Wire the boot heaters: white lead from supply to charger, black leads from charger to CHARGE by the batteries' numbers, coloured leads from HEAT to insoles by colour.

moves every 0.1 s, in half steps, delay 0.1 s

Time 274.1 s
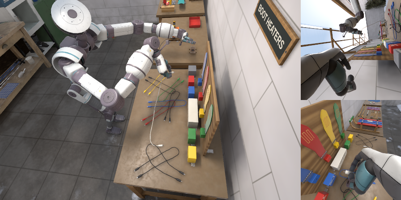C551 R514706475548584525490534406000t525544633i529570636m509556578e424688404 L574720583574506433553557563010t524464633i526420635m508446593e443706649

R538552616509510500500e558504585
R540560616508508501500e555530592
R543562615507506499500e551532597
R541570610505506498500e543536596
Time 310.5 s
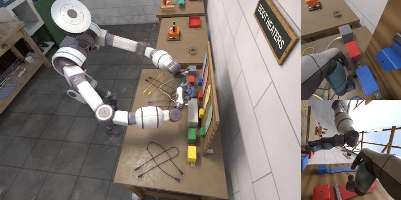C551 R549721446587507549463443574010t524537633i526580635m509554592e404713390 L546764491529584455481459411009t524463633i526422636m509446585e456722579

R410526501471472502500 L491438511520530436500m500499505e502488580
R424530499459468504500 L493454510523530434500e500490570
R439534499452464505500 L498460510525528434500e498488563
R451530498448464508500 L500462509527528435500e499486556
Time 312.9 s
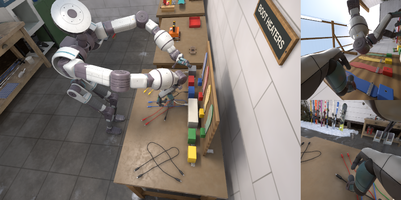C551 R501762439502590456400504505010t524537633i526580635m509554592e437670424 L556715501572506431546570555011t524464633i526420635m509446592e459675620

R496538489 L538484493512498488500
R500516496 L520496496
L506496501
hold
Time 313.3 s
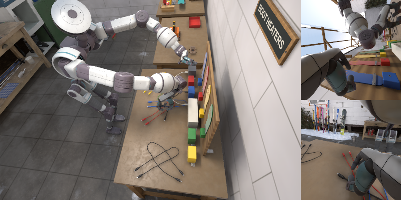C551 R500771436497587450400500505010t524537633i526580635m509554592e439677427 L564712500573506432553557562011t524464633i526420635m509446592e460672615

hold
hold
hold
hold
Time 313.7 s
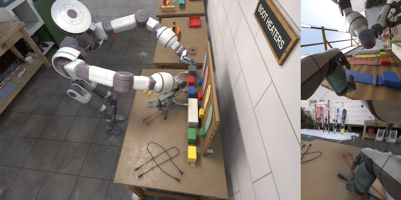C551 R500771436498587450400500505010t524537633i526580635m509554592e439677428 L563712501573506432553557562011t524464633i526420635m509446592e460672616

L503500499
hold
hold
hold
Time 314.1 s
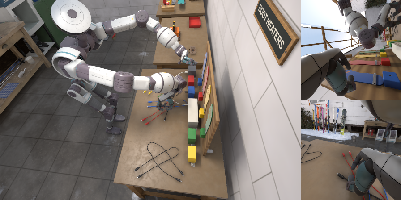C551 R500771436498587450400500505010t524537633i526580635m509554592e439677427 L564712500573506432553557562011t524464633i526420635m509446592e461672615

R498504495500504500500
R497508488500512500500
R499514478500524500500
R502518470500534500500
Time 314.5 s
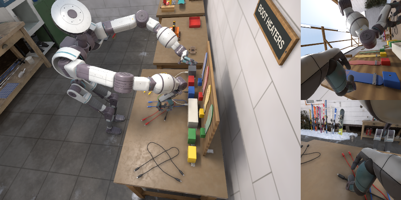C551 R499772435495587451401500511010t524537633i526580635m509554592e439678427 L564712501573506432553557562011t524464633i526420635m509446592e461672615

R503522469501534498500
R504526471501526498500
R504528476499514497500
R502532481
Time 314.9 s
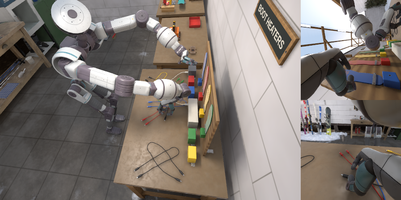C551 R500777428485587453405501532010t524537633i526580635m509554592e439684427 L564712500573506432553557563011t524464633i526420635m509446592e461672615

R501530487500500500500
R501530492
R502522496
R501514498
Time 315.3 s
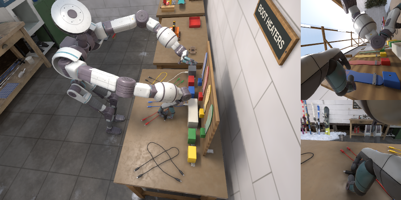C551 R500783426484587453406501533010t524537633i526580635m509554592e439690428 L564712500573506432553557563011t524464633i526420635m509446592e460672615

hold
R498506499t500499501
hold
Rt499499501
Rt499500501i500499500
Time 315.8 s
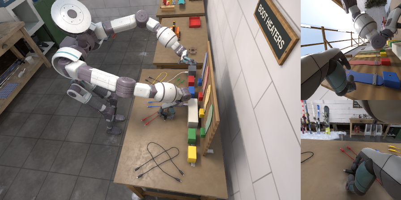C551 R500784426485587453405502533010t525537633i526580635m509554592e439690429 L564712501573506432553557562011t524464633i526420635m509446592e461672615

Rt499504501i500495500
hold
Ri500495500
Ri500495500
Rt499503500i500495500
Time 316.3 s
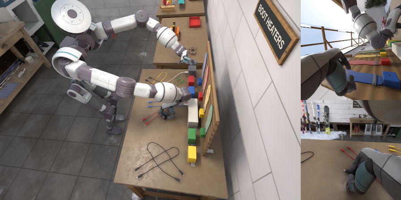C551 R500783426485587453405502533005t525539633i527575635m509554592e439690429 L564712501573506432553557562011t524464633i526420635m509446592e461672615

Ri500495500
Rt499504500i500495500
Rt499504500i500495500
Rt499500500i500499500
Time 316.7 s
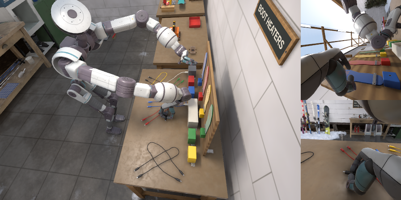C551 R500783426485587453405502533001t525540633i527570636m509554592e439690429 L564712500573506432553557562011t524464633i526420635m509446592e461672615

Rt500504498i501496497m500500499
Rt501509496i502492495m500500496
R498504499t501514494i503488493
R497496501t501513495i502489494m500500496
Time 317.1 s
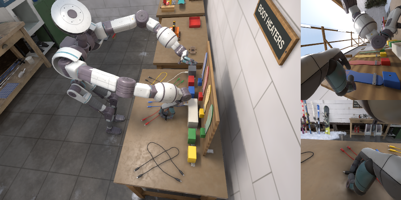C551 R500784426485587453406501533000t525541632i528568635m509554590e439690429 L564712500573506432553557562011t524464633i526420635m509446592e461672615

R497484501m500500496e501482498
R498466499t500511496i500490495m500500496
R501454498t500507497i501494497m500500496
R500456500t500505498i501495498m500500496
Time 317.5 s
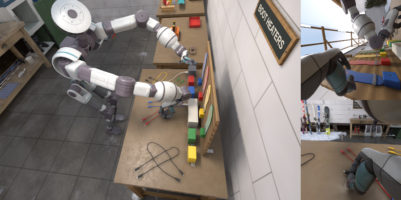C551 R500779426485587453405501532000t524542633i527568635m509554585e439687428 L564712500573506432553557562011t524464633i526420635m509446592e461672615

R500464500m500500496
R500478500m500500496 L500502500
R500492500m500501497
hold
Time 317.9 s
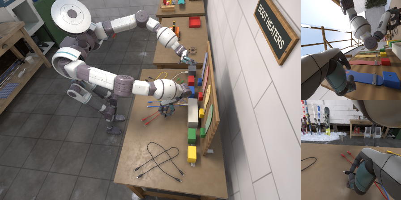C551 R500773426485587453405501532000t524542633i528568636m509554580e438682426 L564712500573506432553557562011t524464633i526420635m509446592e461672615

hold
hold
hold
R501478503 L498502495
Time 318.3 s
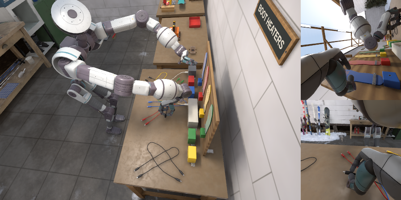C551 R500773426485587453405501533000t524542633i528568636m509555579e438682426 L564712501573506432553557562011t524464633i526420635m509446592e460672615

R504458506499494497500 L499504488
R509444510499472493500 L496506479
R510450513499448488500 L494508473
R509462515500436485500 L494510469
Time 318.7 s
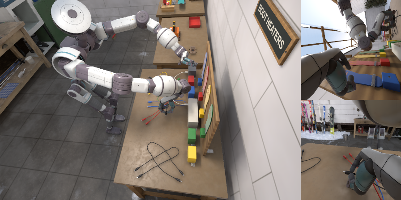C551 R501765427494587451402504520000t524542633i528568636m509555579e438676424 L563713497573507432553557562011t524464633i526420635m509446592e461673614

R509476515504432482500t501507497i501493496m500501499 L494508469498498499500
R510488511506430483500t501508497i501492496e466440459 L495508467
R513492510507430484500t502509496i502491495e467446461 L495508467
R515496511510430487500t502510495i502490494e458462451 L496508470
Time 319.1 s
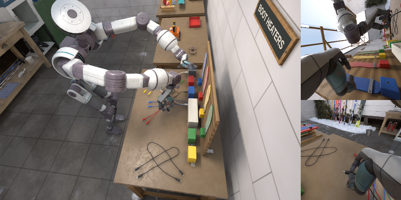C551 R505760430528586458406517472000t524542633i527568636m509556578e432663416 L562715491574506433553558562011t524464633i526420635m509446592e462675610

R515500511512430488500t501511495i502489494e449492433 L494510469
R517502510515430487500t501512494i502488493e443504426 L494508469
R521508507516432488500 L495508467
R525512507516430489500 L496510470
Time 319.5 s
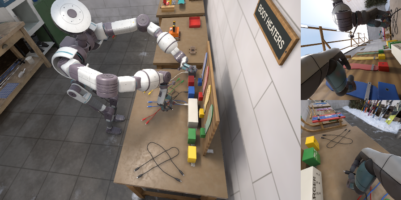C551 R510760434550585485432528432000t525542633i527568635m509556578e423659405 L561717485574506433553558562011t524464633i526420635m509446592e463677606

R533518508517432492500 L496508470
R548532510516438494500 L496508470
R564548509515448496500 L496508470
R572560506510468498500e520538513 L495510472
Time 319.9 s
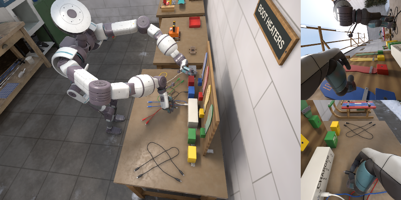C551 R518765438554582518470539413000t525542633i527568635m509556578e414661395 L561718478574506433553558562011t524464633i526420635m509446592e463679602

R570562500e538540532 L496510474
R555550500e535532533 L499506482
R535530496e522524521 L500500491
R515514496e512510512 L497498497
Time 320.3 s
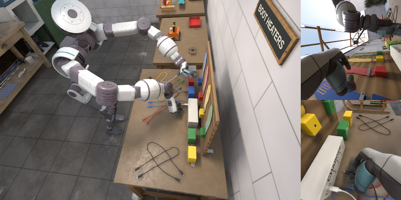C551 R530775439551582526479541411000t525542633i527568635m509556578e420669399 L560720474574506433552558563011t524464633i526420635m509446592e464681598

Rt501510495i502490494
Rt501506497i502493496
Rt500505498i501495497
hold
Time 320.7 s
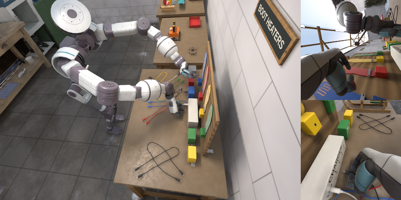C551 R531776438552581526479542412000t525542633i528568635m509556578e421670401 L560720473574506433553558563011t524464633i526420635m509446592e464681598

hold
Rt501505498
R500500500 L499500502
hold
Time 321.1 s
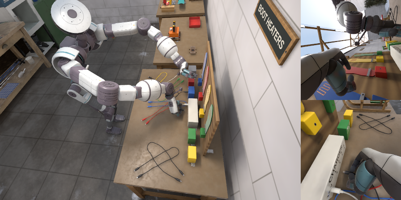C551 R532776438552581526478542412000t524542633i527568635m509556578e421670401 L560720473574506433553558563011t524464633i526420635m509446592e464681598

hold
hold
R509498504500498504500
R518496508502496510500
R523496508
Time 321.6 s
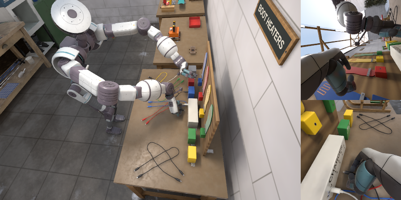C551 R532776438551582526478541412000t524542633i527568635m509556578e422670401 L560720474574506433553558563011t524464633i526420635m509446592e464681598

R519500502
R514502498
R514498498
R513498499
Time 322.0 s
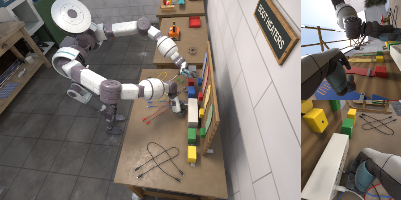C551 R536776439548583527478541412000t524542633i527568635m509556578e424671404 L560720474574506433553558563011t524464633i526420635m509446592e464681598

R513498499
hold
Rt501506498i501494497
Rt501507497i501493496
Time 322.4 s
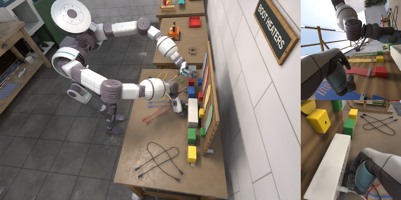C551 R538776439548583527478541412000t524542633i527568635m509556578e425672405 L560720474574506433553558563011t524464633i526420635m509446592e464681598

Rt502508497i502491495
Rt502512495i502488493m500500501
R507500499t503520490i504481488m500499502
R512500499t505526485i506475482
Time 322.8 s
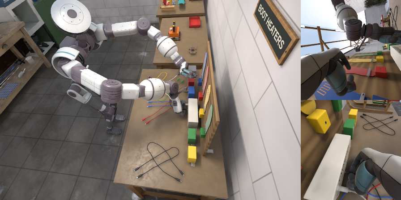C551 R538776439548583527478541412000t524542633i527568635m509556578e425672405 L560720474574506433553558563011t524464633i526420635m509446592e464681598

R514500498t505526485i506475481m500499500
R514500498t505527484i506473480m500500499
R517500497
R520500496m500501499
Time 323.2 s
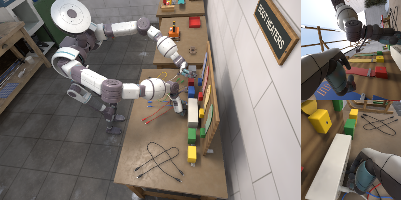C551 R539776439548583527478541412000t524543633i527569636m509555579e426672406 L559720474574506433553558562011t524464633i526420635m509446592e464681598

R517502497
hold
hold
R504500500
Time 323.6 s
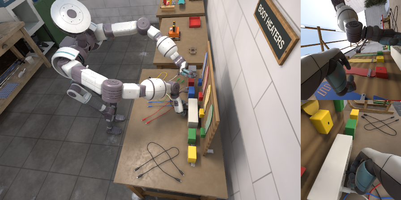C551 R540776439548583527478541412000t523544633i527569636m509556578e426673407 L559719474574506433553558562011t524464633i526420635m509446592e464681598

R500500500
R497502501
hold
hold
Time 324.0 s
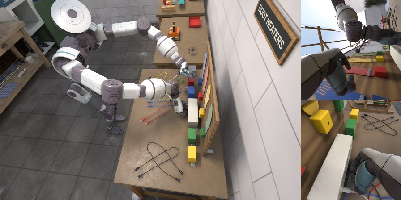C551 R540776439549583527478542412000t523544633i528569636m509556578e426672406 L560720474574506433553558563011t524464633i526420635m509446592e464681598

R503500499t503521488i504479486
R507500499t501508497i501492496
R506494496t500499500i500501500
R502488495
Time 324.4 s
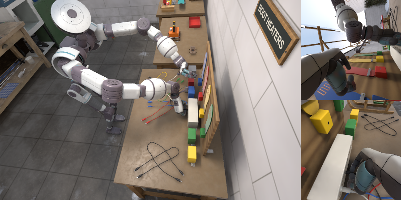C551 R540776439548583527478541412000t523543633i527569636m509556578e426673406 L560720474574506433553558562011t524464633i526420635m509446592e464681598

R499476488t501499500
R493466486t500498500i500501500 L497500501
R489454486t500497500i499504500m500499502e485470485 L477498503
R484448491t500494500i499508499m500499507e481466483 L453498507
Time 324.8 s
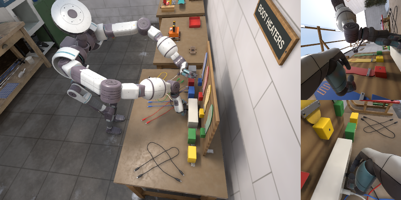C551 R540771436548583527478542412001t523542633i527570637m509556578e424670405 L560720474574506433553558563011t524464633i526420635m509446592e464681598

R478432499t501493500i499509499e480458482 L429498512
R477422503t501495500m500500507 L417500514
R482434507t501498500m500500507 L430500510
R490458509t500501500m500500507 L453500507e492490532
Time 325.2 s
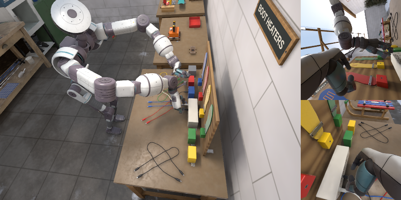C551 R535757436549583527478541412011t524535633i526579636m509555586e420662401 L545720476574506433552558563011t524464633i526420635m509446592e462679609

R498484504 L479500502
hold
Rm500500501
hold
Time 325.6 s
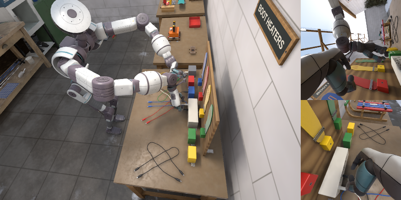C551 R534753437548583527478541412011t524536633i526580636m509555592e418659400 L541720476574506433552558563011t524464633i526420635m509446592e461678613

R499498502
hold
R499498502
R499498502 L500500500
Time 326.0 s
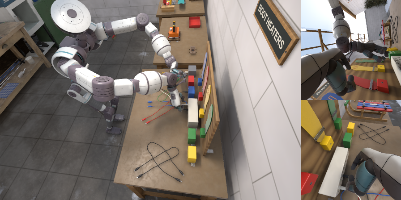C551 R534753437548583527478541412010t524536633i526580636m509555593e419659400 L541720476574506433553558563011t524464633i526420635m509446592e461678613

hold
hold
B500499499
B503495493
B509488482
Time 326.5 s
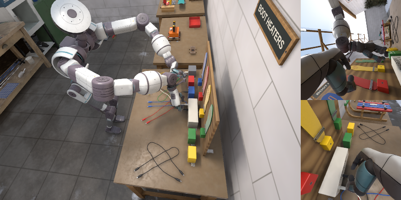C551 R534753437548583527478541412010t524536633i526580636m509555593e418659400 L541720476574506433553558562011t524464633i526420635m509446592e461678613

B515480469
B520472458
B523467451
B524465448
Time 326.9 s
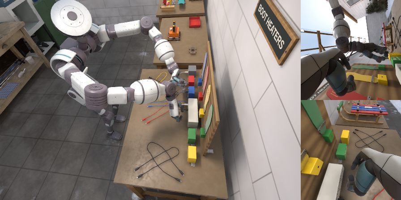C551 R529753408551583522470541414010t524536633i526580636m509555593e412659385 L540720446567506426558558557011t524464633i526420635m509446592e471678594

B522467450
B520471455
B516477464
B511485476
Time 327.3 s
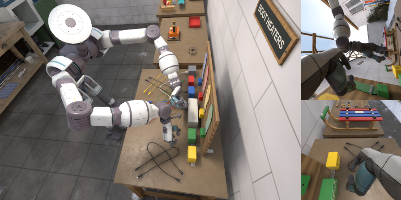C551 R516753365553583516459542419010t524536633i526580636m509555593e397659358 L532720401556506417566558549011t524464633i526420635m509446592e485678557

hold
hold
hold
hold
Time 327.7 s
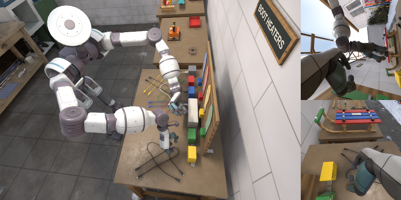C551 R513753357554583514456542420010t524536633i526580636m509555593e391659351 L530720393554506416567558547011t524464633i526420635m509446592e488678546

hold
hold
hold
hold
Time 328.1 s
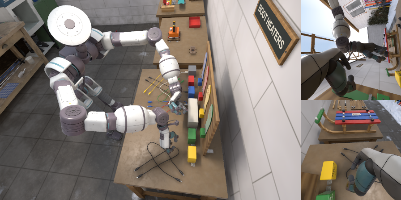C551 R513753357554583514456542420010t524536633i526580636m509555593e392659351 L530720393554506416567558547011t524464633i526420635m509446592e488678547

hold
hold
hold
R490484489501502498500
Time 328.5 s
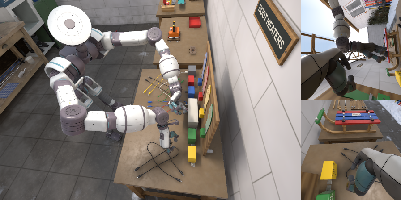C551 R513753358554583514456541420010t524536633i526580636m509555593e392659351 L530720394554506416567558547011t524464633i526420635m509446592e488678546

R476462480504506495500
R461436469519520491500
R450428465535536489500
R452426461544548489500
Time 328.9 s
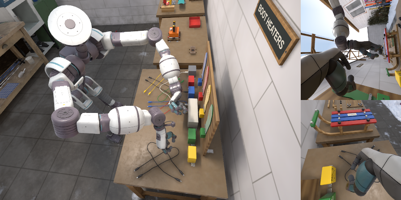C551 R508744354559580515451550428010t524536633i526580636m509555593e385657348 L530720394554506416567558547011t524464633i526420635m509446592e488678546

R457434463549552493500e433496473
R462440468553552495500e444498477
R466442469554552496500
R465442471558552497500
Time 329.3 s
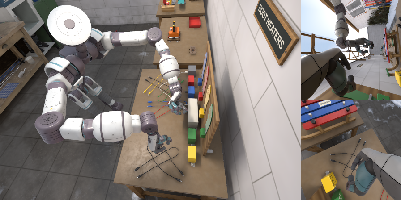C551 R500730346569570518436571471010t524536633i526580636m509555593e371656341 L530720394554506416567558547011t524464633i526420635m509446592e488678546

R465444471560550498500
R466444469559546500500
R467446470561544501500
R469446471563542502500
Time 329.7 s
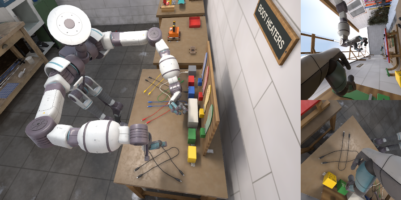C551 R493718340576562520435573523010t524536633i526580636m509555593e360659337 L530720394554506416567558547011t524464633i526420635m509446592e488677546

R469444471565540503500
R470444469566538503500e469518491 Le501500498
R469444466568534504500e475518491
R469442466570530505500
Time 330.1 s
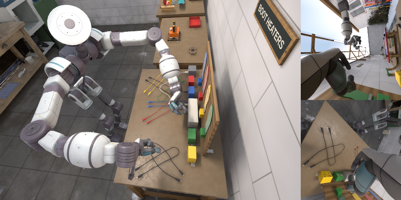C551 R486706334581554523447550569010t524536633i526580636m509555593e353663335 L530720394554506416567558547011t524464633i526420635m509446592e488677546

R469440466570528505500
R472438465571524503500
R471440463574520502500
R471438461574514502500
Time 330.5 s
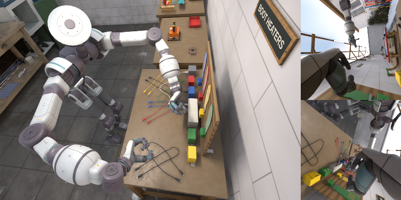C551 R480693328584543532461508592010t524536633i526580636m509555593e348668333 L530720394554506416567558547011t524464633i526420635m509446592e488677546

R472436459572510499500
R475432458571506497500e506524501
R478430457570504494500
R486426457559502491500
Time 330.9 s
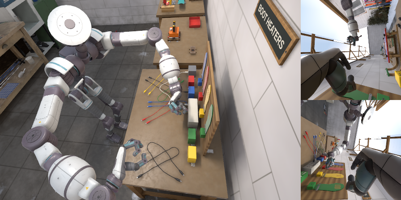C551 R474678320586525544467462586010t524536633i526580636m509555593e347674333 L530720394554506416567558547011t524464633i526420635m509446592e488677546

R497434457542502488500
R514450469525502489500
R522474481512504492500
R518492493
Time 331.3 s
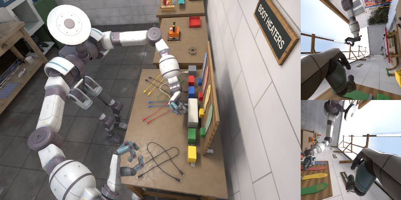C551 R474666313588508547465443574010t524536633i526580636m509555593e352677334 L530720394554506416567558547011t524464633i526420635m509446592e488677546

hold
hold
R500500500
hold
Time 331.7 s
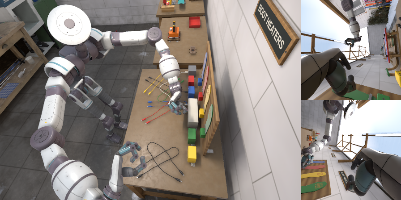C551 R475665312588506546465442574010t524536633i526580636m509555593e354677334 L530720394554506416567558547011t524464633i526420635m509446592e488677546

hold
R502502501
R502502501 L502502501
hold
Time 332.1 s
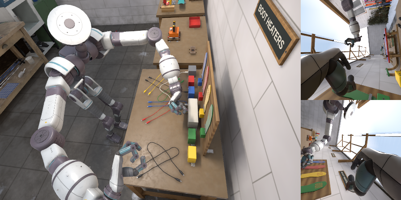C551 R476665312588506546465442574010t524536633i526580636m509555593e355677334 L530720394554506416567558547011t524464633i526420635m509446592e488677546

R503500499
hold
hold
hold
